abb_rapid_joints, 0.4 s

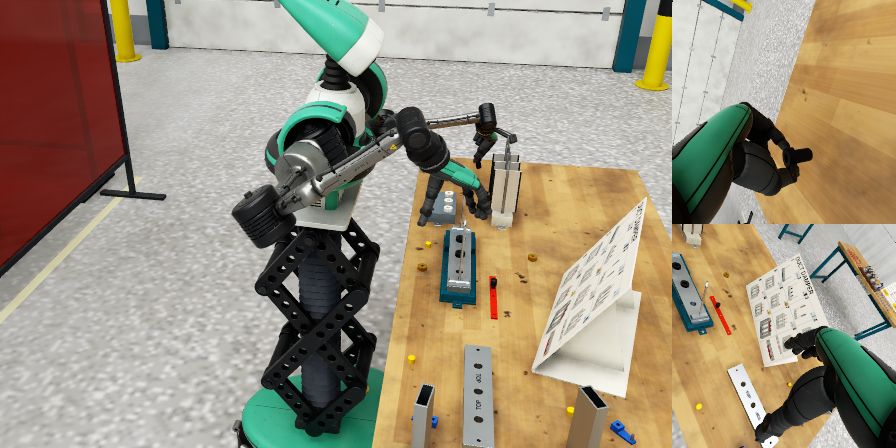R joints 119 106 -81 113 113 -92 -22, 312 -429 382, -2 -1 -100, 82 57 -2, 96, tips 15 -12 123, 21 106 124, 4 106 125, -13 107 122, -28 104 102. L joints 11 46 5 87 5 -95 44, 395 600 66, -35 14 -93, -44 -90 3, 11, tips 15 -28 124, 15 -64 125, 7 -45 63, -10 -42 56, -22 -42 51. Torso joints 345. Base. Camera 311 -1620 1012, -16 86 -49, 98 18 0
T_ROB_R: MoveAbsJ [118.7,106.2,-80.7,112.8,113.0,-92.0,-21.5], vmax, fine, tool0;
T_ROB_R: g_MoveTo 96.0;
T_ROB_R: Set_thumb [15.1,-12.1,123.1];
T_ROB_R: Set_index [21.1,105.7,124.2];
T_ROB_R: Set_middle [4.0,106.4,125.3];
T_ROB_R: Set_ring [-12.5,106.8,121.6];
T_ROB_R: Set_little [-28.1,104.4,102.2];
T_ROB_L: MoveAbsJ [11.1,46.3,5.2,87.4,4.8,-95.3,44.4], vmax, fine, tool0;
T_ROB_L: g_MoveTo 10.8;
T_ROB_L: Set_thumb [15.1,-28.4,124.3];
T_ROB_L: Set_index [15.1,-63.6,125.5];
T_ROB_L: Set_middle [6.8,-44.8,63.1];
T_ROB_L: Set_ring [-10.4,-41.9,56.1];
T_ROB_L: Set_little [-21.9,-41.9,51.0];
Set_torso [344.6];
Set_base [0.0,0.0,0.0];

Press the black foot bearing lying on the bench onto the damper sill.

T_ROB_R: MoveAbsJ [118.7,106.3,-80.6,112.8,113.0,-92.0,-21.5], vmax, fine, tool0;
T_ROB_R: Set_thumb [14.9,-12.0,123.1];
T_ROB_R: Set_index [21.1,105.6,124.3];
T_ROB_R: Set_middle [3.9,106.3,125.3];
T_ROB_R: Set_ring [-12.6,106.7,121.6];
T_ROB_R: Set_little [-28.2,104.3,102.2];
T_ROB_L: MoveAbsJ [33.2,41.8,-12.9,62.0,-8.4,-104.4,45.4], vmax, fine, tool0;
T_ROB_L: g_MoveTo 0.0;
T_ROB_L: Set_thumb [16.0,-40.6,121.4];
T_ROB_L: Set_index [17.1,-53.0,122.4];
T_ROB_L: Set_ring [-10.6,-42.1,56.0];
T_ROB_L: Set_little [-21.5,-41.9,50.8];
Set_base [0.0,0.1,0.0];
